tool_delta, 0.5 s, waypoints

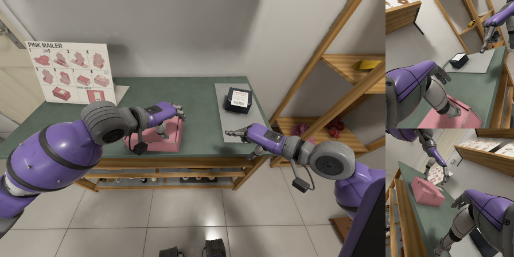R 157 393 243, -34 88 32, -64 -47 61, 70, tips 15 -12 123, 16 101 125, 6 43 77, -10 40 67. L -64 362 293, 20 95 24, -61 31 -73, 70, tips 15 -5 124, 21 -89 125, 4 -89 125, -13 -90 122. Base. Head -9 52. Camera 1267, 0 78 62, 100 0 0

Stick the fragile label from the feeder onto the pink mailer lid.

R465513493497497505485t500514501i499492500m500500497r500500499 L466512495494503508485t500491500i500510500m500510500r500509500 B500500500
